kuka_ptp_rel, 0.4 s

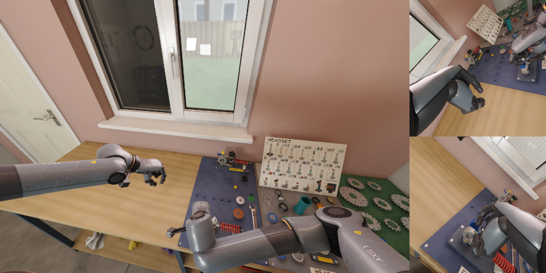R joints 55 28 -96 118 11 -87 106, 394 80 112, 1 1 -100, 99 11 1, 10, tips 19 28 108, 26 65 109, 6 44 74, -13 41 66. L joints 41 105 -61 135 85 -27 3, 469 269 231, 0 -1 -100, -73 68 -1, 3, tips 17 -32 123, 25 -60 125, 6 -44 75, -13 -40 66. Torso joints 764. Base. Camera 137 15 730, 81 12 -58, 15 -99 0

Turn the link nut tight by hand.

R: PTP_REL {A1 -0.59, A2 4.35, A3 0.17, A4 2.25, A5 -0.86, A6 1.91, A7 -0.87}
R: GRIP(9.7)
R: SET_thumb({thumb_x -2.4, thumb_y -0.6, thumb_z 0.3})
L: PTP_REL {A1 0.04, A2 -0.41, A3 0.10, A4 0.11, A5 -0.97, A6 -0.31, A7 1.00}
L: GRIP(3.7)
SET_base({forward 0.0, left 0.0, turn_left 0.16})
